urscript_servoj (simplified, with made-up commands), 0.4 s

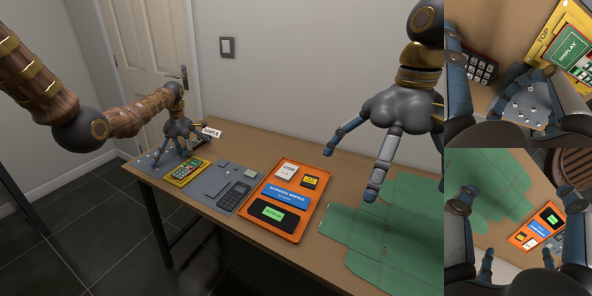R joints 55 76 -109 106 71 -76 -34, 623 -267 1045, 0 0 -100, 0 100 0, 195, tips 0 -110 179, 109 0 179, 0 109 179, -109 0 179. L joints 8 17 15 73 -4 -88 55, 633 427 811, 0 1 -100, -21 -98 -1, 7, tips 0 13 163, 141 0 162, 0 -13 163, -142 0 161. Torso joints 585. Base. Camera 105 -255 1358, 64 55 -53, 63 -78 -5
right: servoj([0.9554, 1.3350, -1.9070, 1.8424, 1.2415, -1.3199, -0.6013])
right: rq_move(0)
right: set_thumb([0.000, -0.110, 0.179])
right: set_index([0.109, 0.000, 0.179])
right: set_middle([0.000, 0.109, 0.179])
right: set_ring([-0.109, 0.000, 0.179])
left: servoj([0.1317, 0.2926, 0.2670, 1.2672, -0.0774, -1.5405, 0.9685])
left: rq_move(246)
left: set_thumb([0.000, 0.013, 0.163])
left: set_index([0.141, 0.000, 0.162])
left: set_middle([0.000, -0.013, 0.163])
left: set_ring([-0.142, 0.000, 0.161])
set_torso([0.585])
set_base([0.000, 0.000, 0.0000])

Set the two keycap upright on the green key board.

right: servoj([0.9562, 1.3353, -1.9071, 1.8436, 1.2413, -1.3199, -0.6008])
left: servoj([0.1218, 0.2754, 0.2660, 1.3377, -0.0740, -1.5878, 0.9785])
left: rq_move(249)
left: set_thumb([0.000, 0.013, 0.162])
left: set_index([0.144, 0.000, 0.159])
left: set_middle([0.000, -0.012, 0.162])
left: set_ring([-0.144, 0.000, 0.159])
set_base([0.000, 0.000, -0.0005])
